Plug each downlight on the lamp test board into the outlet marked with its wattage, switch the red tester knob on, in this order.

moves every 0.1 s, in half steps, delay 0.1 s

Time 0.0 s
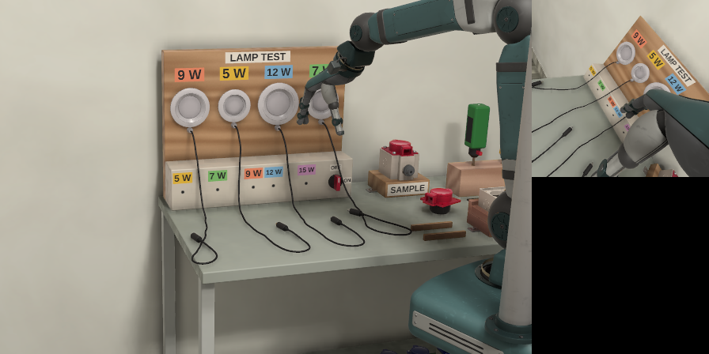C518 R530607693501600500437500578096t515488623i521606624m504606625e605539605

hold
B500500502
B501500508
B503500518
B504500527
R499500499 B505500535
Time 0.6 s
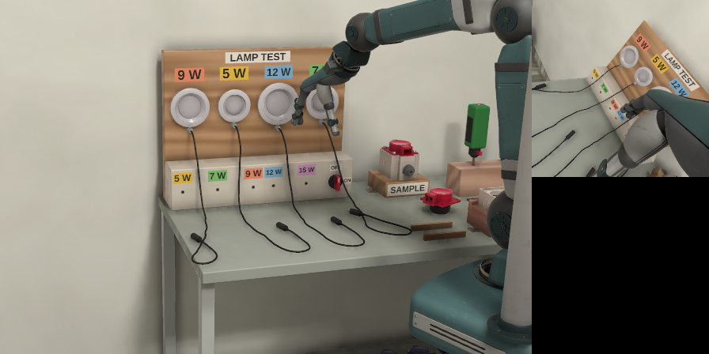C518 R527607692501600500435500576096t515488623i521606624m504606625e605539605

B506500543
B507500551
B508500558
R499500499 B509501564
B511501570
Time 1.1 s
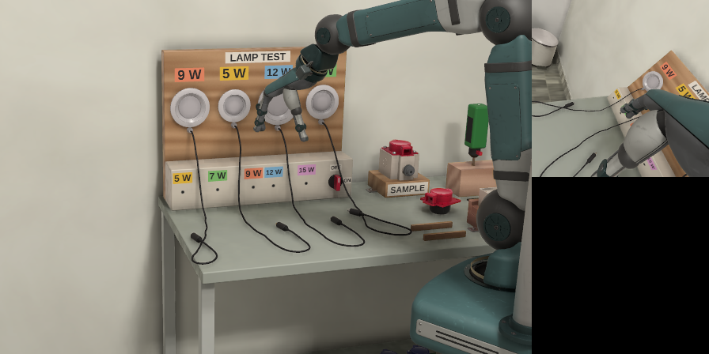C518 R506607675500600500422500563096t515488623i521606624m504606625e599539604

B511501574
B511501578
B512501582
B512501584
B512501585
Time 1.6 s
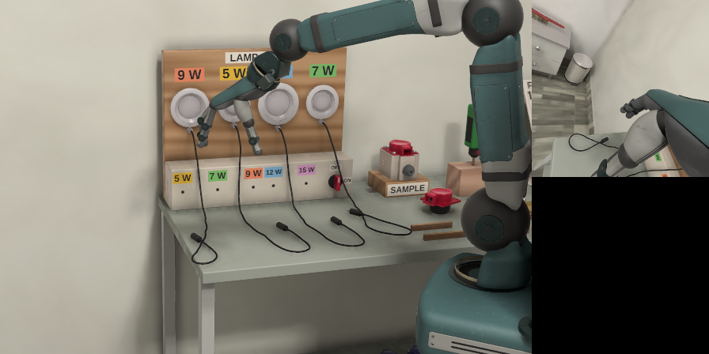C518 R481607643500600500408500538096t515488623i521606624m504606625e591539602

B512501585
B513501585
B512501583
B512501581
B511501577
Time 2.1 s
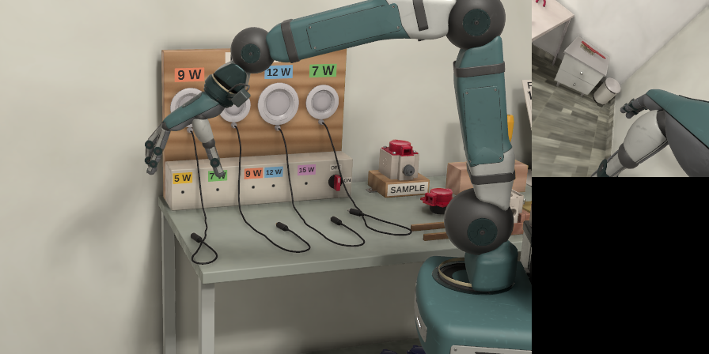C518 R467607606500600501401500511096t515488623i521606624m504606625e582539596

B511501573
B510501568
B509501562
B508501555
B507501548
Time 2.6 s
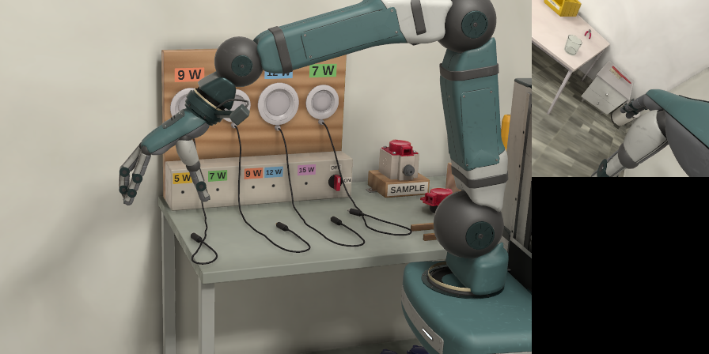C518 R463607566500600501401500483096t515488623i521606624m504606625e577539589

R500500500 B506501541
B504500533
B503500524
R499500501 B502500516
R499500501 B502500508
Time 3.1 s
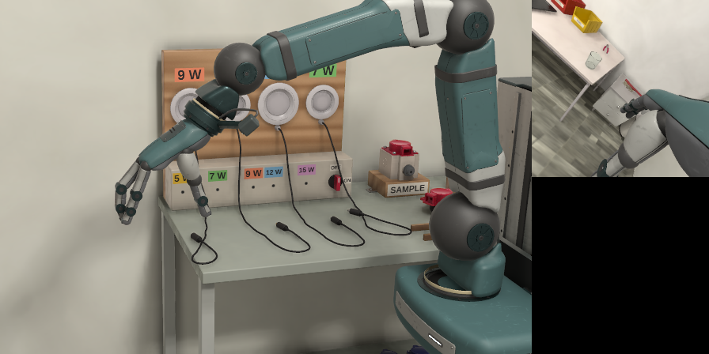C518 R465607548500600501404500471096t515488623i521606624m504606625e575539585

B509500502
B523500499
R496502499 B538500499
B545500498
B543500498
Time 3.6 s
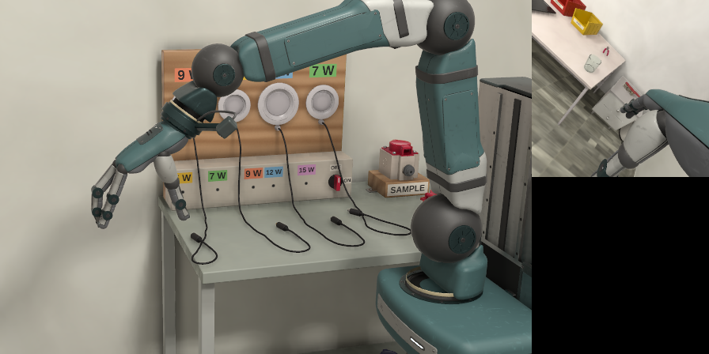C518 R454607543500600501405500470096t515488623i521606624m504606625e567539582

B532500499
B515500499
hold
R506496503
hold
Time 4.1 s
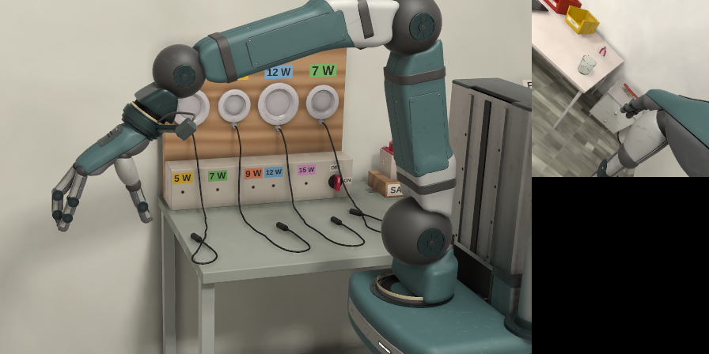C518 R444607541500600501405500470096t515488623i521606624m504606625e554539578

hold
hold
hold
hold
hold
hold
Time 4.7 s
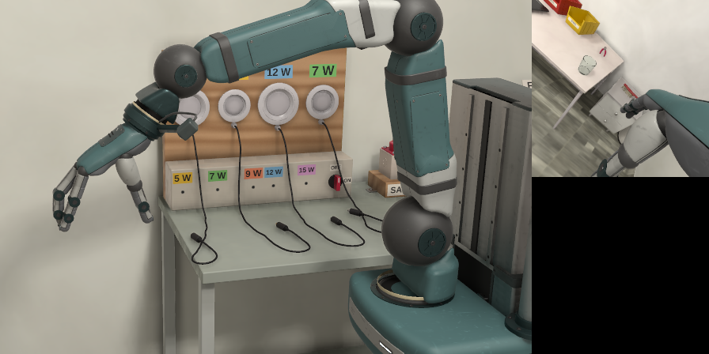C518 R444607541500600501405500470096t515488623i521606624m504606625e554539578

Ri499500500m500493500
Ri497500500m500467494
Ri495500500m501445473
Ri495500500m502450457
Rm502473461
hold
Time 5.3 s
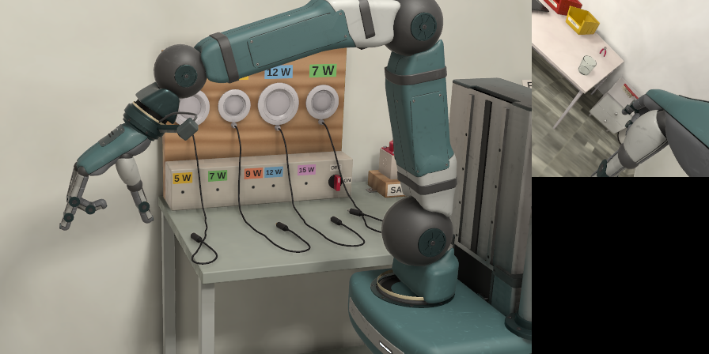C518 R444607541500600501405500470073t515488623i516605624m505547591e554539578

Rm500497492
Rm500500495
hold
R500500503t500504501i500492501
R504506517501500501500t500512501i500483498m500500499
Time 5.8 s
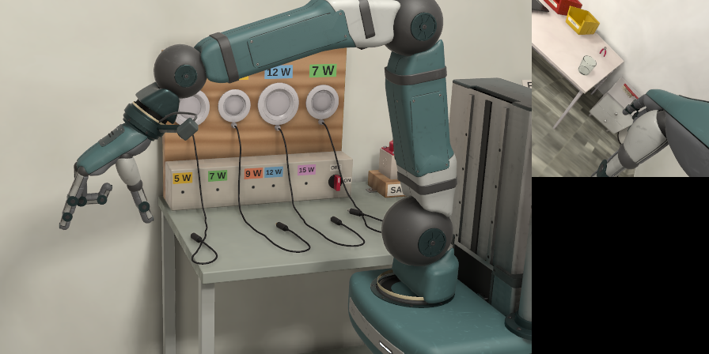C518 R444607541500600501405500470072t515488623i515605624m506544575e554539578

R509514538504502504500t500512501i500484496
R516524566506502505500t500511499i500485486
R519530586510504507500t500510493i501488485
R521534598512504508500t500512486i501489489
R521536604513506507500t500511484i501492496
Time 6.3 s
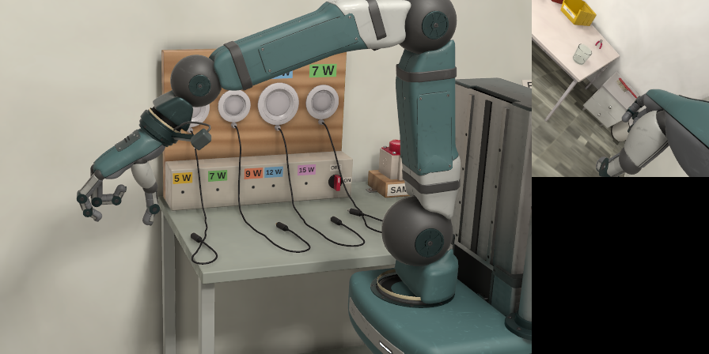C518 R447612555495600506404497472039t516507621i516578610m506544574e560539580

R522538607513508507500t501511488i501497499
R522538607513508507500t500505497i500498499
R522538607514508505500t500508499i501491497m500500498
R522536609514510505500t500504499i500499500m501500500
R522536609516510504500t501508497i501494499m500500499
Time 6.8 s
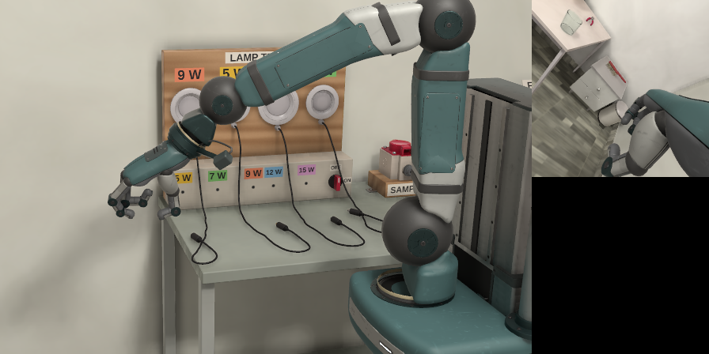C518 R453622582490598518403494478020t516521608i517568606m506544573e567539581

R522538609517510505500t501500499i500503501m500500501
R522538609517510505500t500499500
R522538609517512502500i499504501
R522536609516512501500
R522538609517512499500
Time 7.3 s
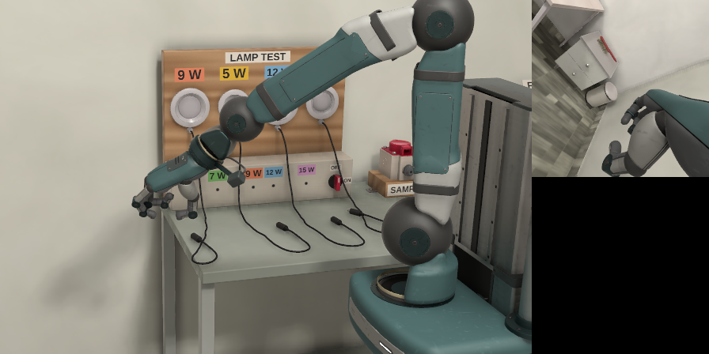C518 R458632609490594532401493487020t516523606i517571607m506544574e566539580

R522538609518510501500
R523538608518510501500
R523538608518510498500
R522538609518510498500
R522538609517510496500
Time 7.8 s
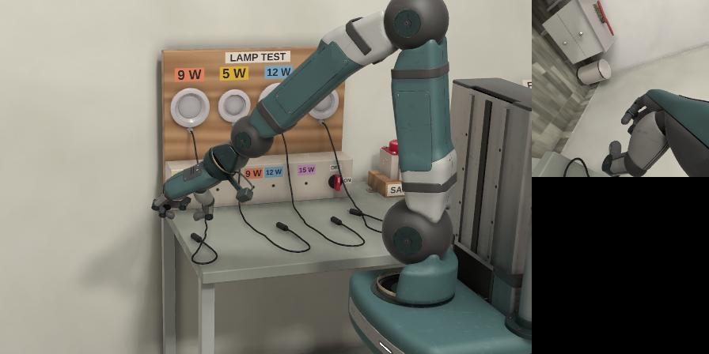C518 R463641634493589545400495494020t516523606i517571607m506544574e557539584

R522538609517510496500
R522538607518508495500
R521536601518506495500
R518530584514506497500
R514522562510504498500
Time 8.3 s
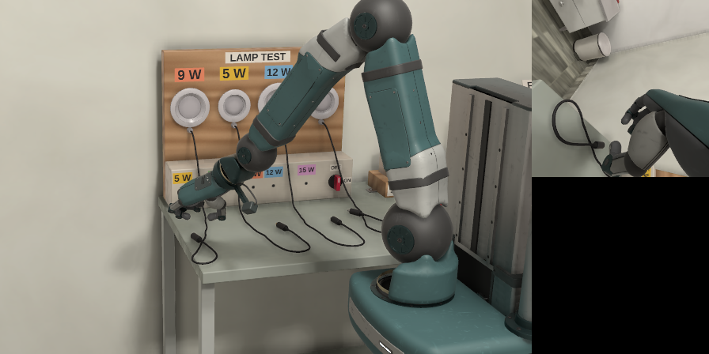C518 R469651663500581559400499502020t516523606i517571607m506544574e546542595

R507512536507502498500
hold
hold
hold
R496512510
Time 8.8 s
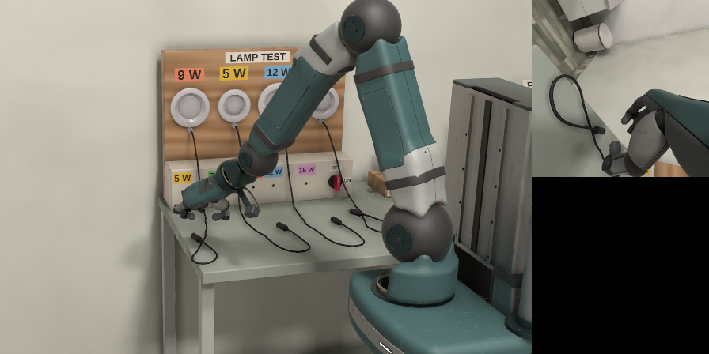C518 R470653669502578562400500503020t516523606i517571607m506544574e542544600

R490526520500502500500
R484538526
R484542526500502500500
R487538523
R491536516
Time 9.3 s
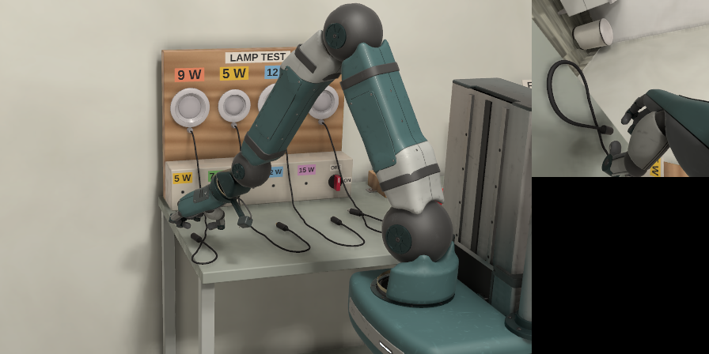C518 R468660674503578562400500505020t516523606i517571607m506544574e536548606

R495530509
R499524501500500500500
R500514500
hold
hold
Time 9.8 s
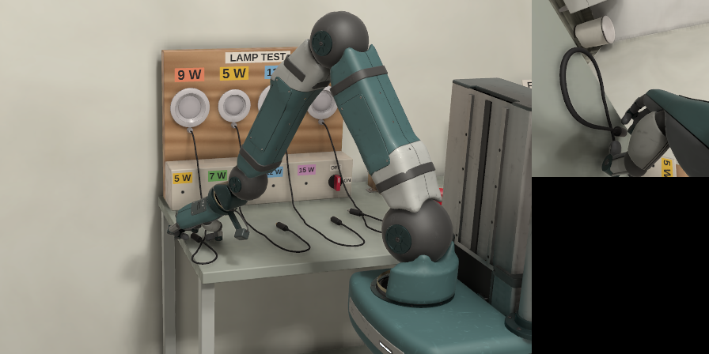C518 R466667676503578562400500505020t516523606i517571607m506544574e531551611

hold
Rt501511500i501489500
Rt501505499i501495499m500500499
Rt501503500i501497500m500500501
Rt500504500i500499500m500500501
Rt500505497i501490496m500500498
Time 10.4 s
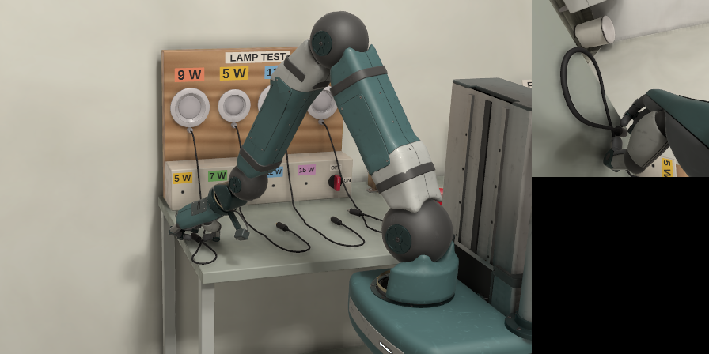C518 R466667676503578562400500505011t517528606i518565607m506544574e531551611

Rt500499500i500496500m500500499
Rt500501500i500498501
Rt500502500i500499500
Rt501512495i502490495m500500498
Rt503518491i504483490m500500497
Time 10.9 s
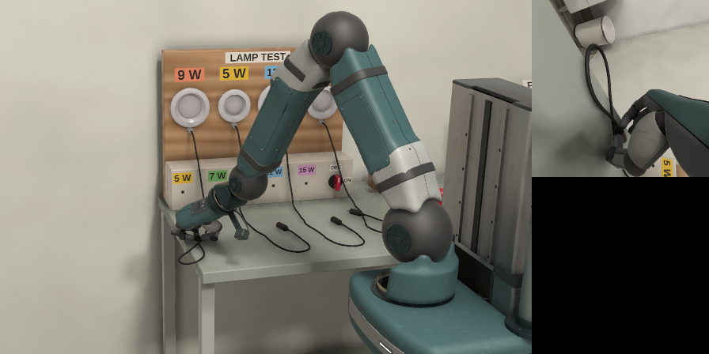C518 R466667676503578562400500505004t517533605i518560607m506543573e531551611

Rt502514494i503486493m500500497
Rt501511495i502489495m500500497
Rt501508497i502491496m500500497
Rt500506498i501493497m500500497
Rt500504499i501494498m500500497
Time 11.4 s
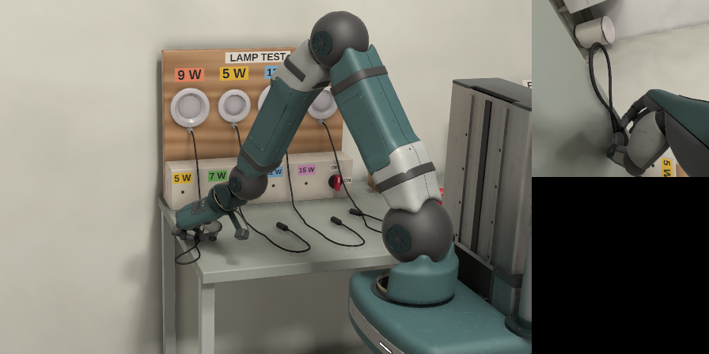C518 R466667676503578562400500505001t518535605i518558607m506543569e531551611

R499490504501498496500t501509496i502490495m500500497
R496472510501492487500t502517490i504483489m500501498
R494452521502488480500t503522486i505479485m500501498
R497440533500486473500i504479485
R505440554499488469500t503521487m500501498
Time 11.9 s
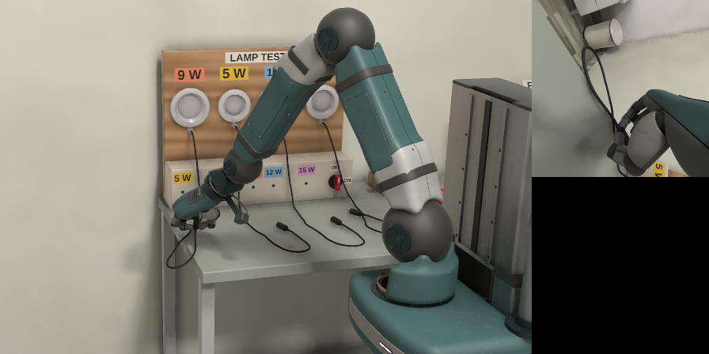C518 R466662678507577563400508500001t518536605i518558608m506544565e533550609

R516452574496494472500
R526470589493500475500
R539484596492502476500
R552490597492500476500
R565496589493496475500
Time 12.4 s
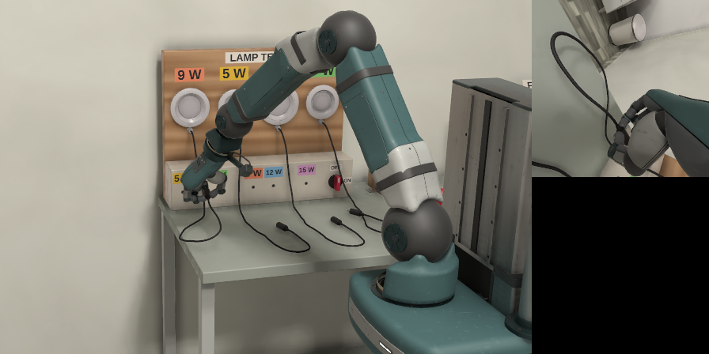C518 R472651700524576560406534494000t518536605i519558608m506545563e534551615

R577500573493488472500
R584504556495482471500
R584512547495480473500
R578524548495482479500
R561532548498488485500
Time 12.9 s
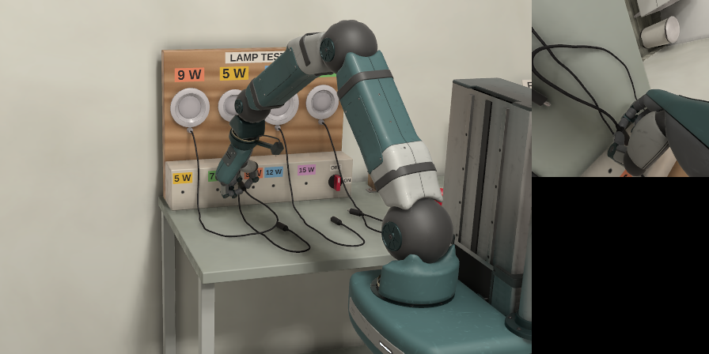C518 R492652716534573560419555480000t518536605i519558608m506545563e536556625

R540534542500494492500
R521526527
R508512512
hold
hold
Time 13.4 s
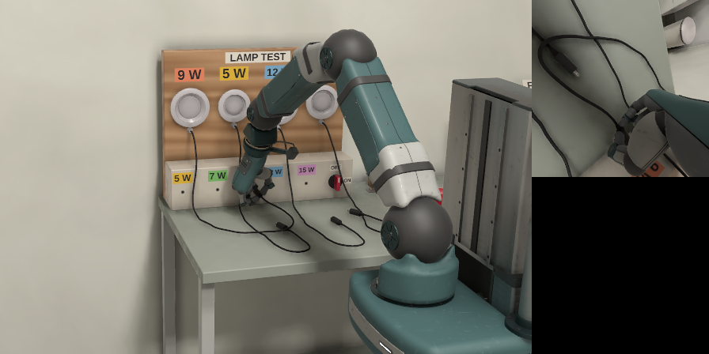C518 R500658724536571560423559476000t518536605i519558608m506545563e537561632

hold
hold
R499498510491504498500
R498498517483510495500
R497500521480512492500
R495500520483510495500
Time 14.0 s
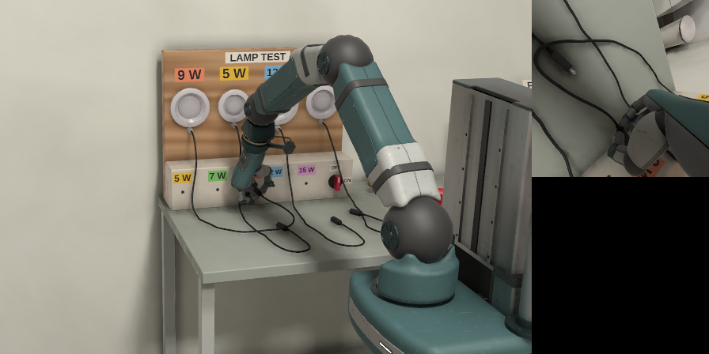C518 R499658726540575553423559475000t518536605i519558608m506545563e536564635

R496500516490506496500
R498500511
R498498509
R498498509
R498500509
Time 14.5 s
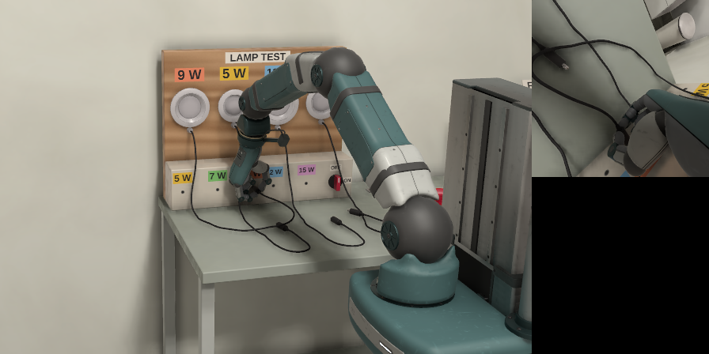C518 R499658729544577547424559474000t518536605i519558608m506545563e534571640

R498500509
hold
hold
hold
R497500506
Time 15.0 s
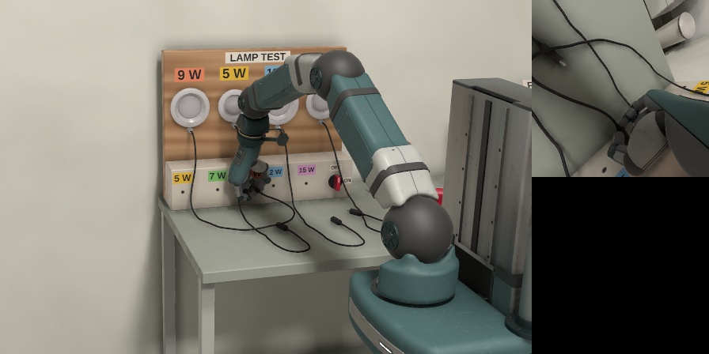C518 R498658730544577547424559474000t518536605i519558608m506545563e533572641

R496500510
R496502513
R496500513
R496500513
R496500513500502500500
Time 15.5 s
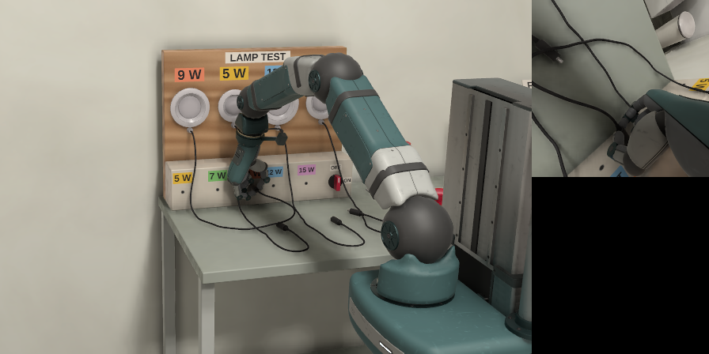C518 R498658732544577547424559474000t518536605i519558608m506545563e533573642

hold
R498500511
hold
hold
R500500503
R501500496500500500500
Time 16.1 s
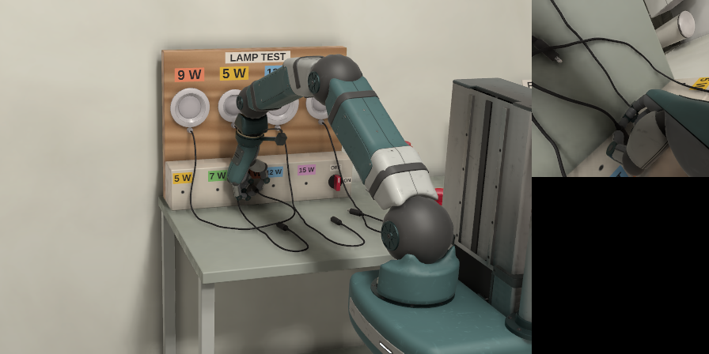C518 R497658732544577547424559474000t519536605i519558607m506545563e533574643

R501502496
hold
hold
Ri504479486
R500500500t502513493i503486491m500499503
R495492493500498500500t500499500i500501498m500498507
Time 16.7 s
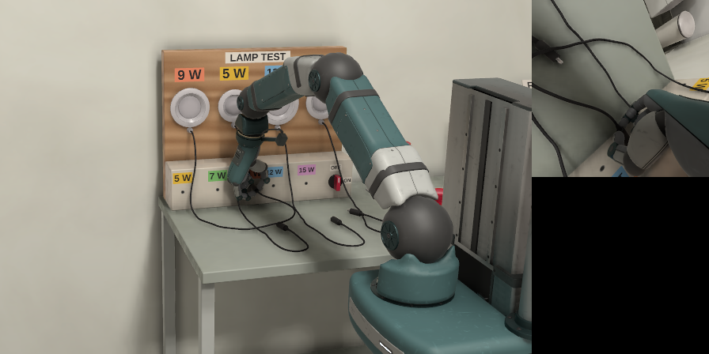C518 R498659732544577547424559474000t518536605i519558608m506545563e533573642

R492480485t499487502i499512500m500500508
R500464476t498486502i498514500m500500508
R513452471t499489502
R530452468500508503500t499496500i499504500
R538454467502518504500t500499499
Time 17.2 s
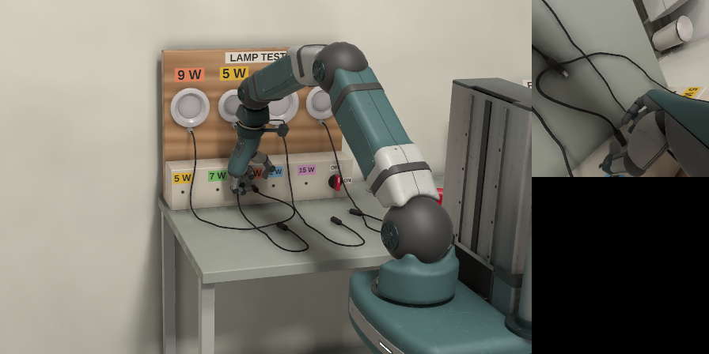C518 R499651726543577547424559474021t516522607i517572608m506544573e534568638

R531468472502528507500t500500499
R516486480503532511500
R506498484502536513500
R505502486503536514500
R504502484503536514500
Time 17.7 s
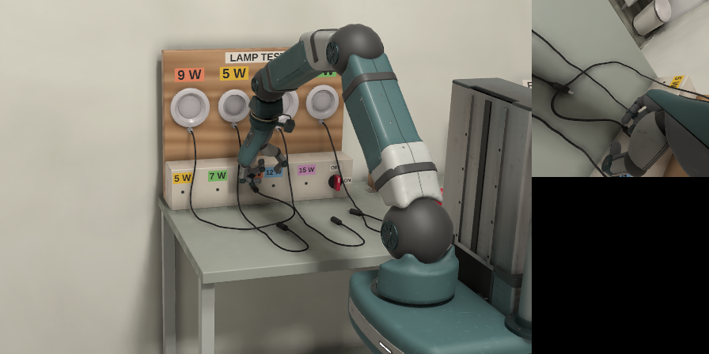C518 R504646720547580538415553494021t517522606i517572608m506544574e540559630

R504502484503534514500
R502500486502534515500
R502502486502534515500
R502502486504534517500
R504502484504534517500
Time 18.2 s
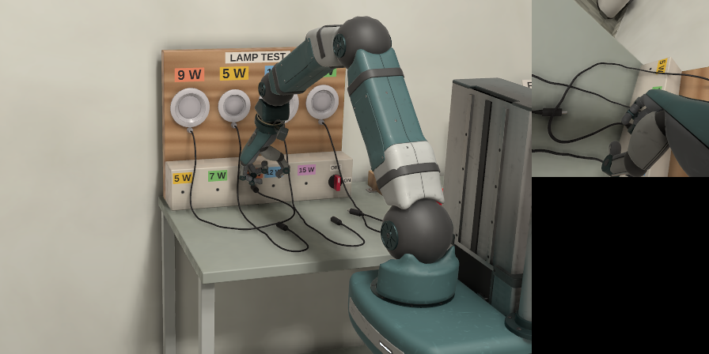C518 R505647715546586524412540526021t517522606i517572608m506544574e542555626

R505502486502534518500
R505504486501534517500
R505502486501532517500
R505502483502532518500
R504502484501532520500
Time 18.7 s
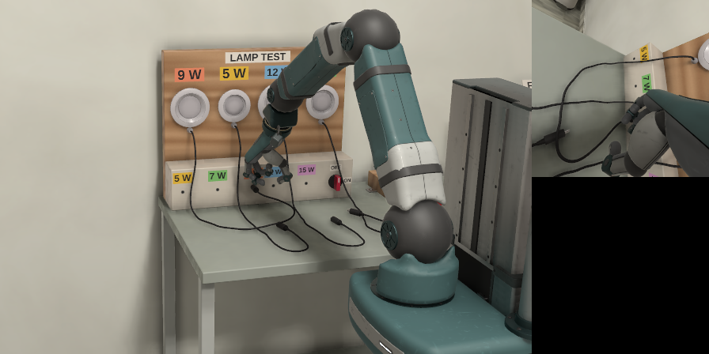C518 R506647711537592512419525553021t517522606i517572608m506544574e545551621

R504504484501532520500
R505504486501532520500
R506502484501532520500
R506502484499532521500
R506504484501532523500
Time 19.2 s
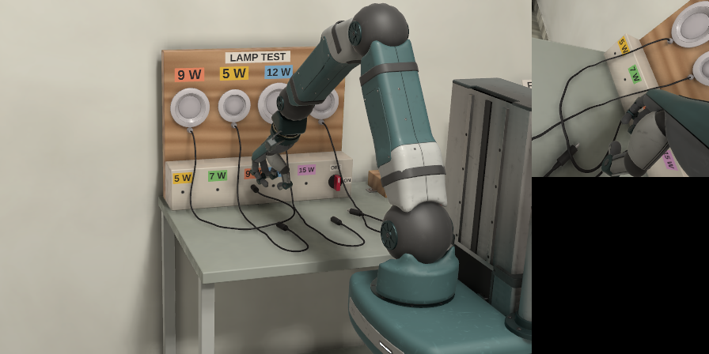C518 R507648707523597505433512573021t517522606i517572608m506544574e548548617

R506504484501530523500
R506504484501530523500
R506506484499530521500
R508508483500530524500
R508508483500530524500
